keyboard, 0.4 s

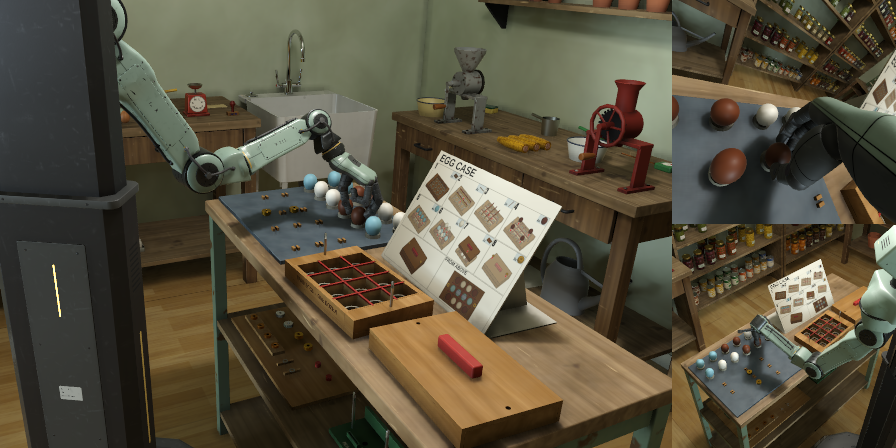R 84 614 1660, 0 100 0, 97 0 -23, 32, tips 19 31 148, 31 82 149, 8 82 149, -14 48 78. Base. Camera 674, 1 37 93, 100 -4 0

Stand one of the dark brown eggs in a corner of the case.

> r19 s1 x17 thumb 0 1 0 index 0 -2 0 middle 0 -2 0 ring 0 1 -3
